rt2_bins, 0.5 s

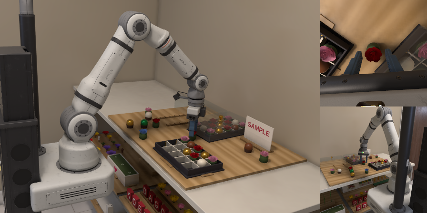R 562 0 831, 1 0 -100, 71 71 0, 50. Base. Camera -265 -1177 1404, 46 83 -31, 88 -47 6

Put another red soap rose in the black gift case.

0 127 128 128 128 128 128 185 128 128 128
